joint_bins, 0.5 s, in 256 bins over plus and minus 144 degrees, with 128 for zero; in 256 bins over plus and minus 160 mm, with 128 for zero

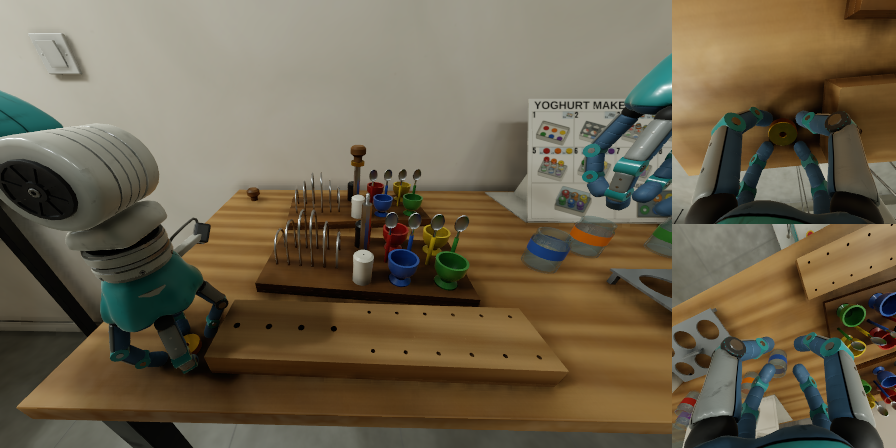R joints 88 80 -87 123 97 -76 38, 387 -308 191, 1 -1 -100, 94 35 1, 34, tips 0 -23 123, 24 0 123, 0 24 123, -23 0 123. L joints 74 51 -98 120 -111 63 37, 340 186 14, 0 -3 -100, 62 -79 2, 40, tips 0 26 123, 26 0 123, 0 -27 123, -26 0 123. Torso joints 446. Base. Head 0 30. Camera 167 0 283, 86 0 -50, 0 -100 0

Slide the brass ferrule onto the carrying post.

128 128 128 128 128 128 128 69 128 128 128 128 128 128 128 128 128 128 128 128 128 128 128 128 128 128 128 62 128 123 128 122 128 128 128 129 129 134 128 129 128 128 128 128 128 128
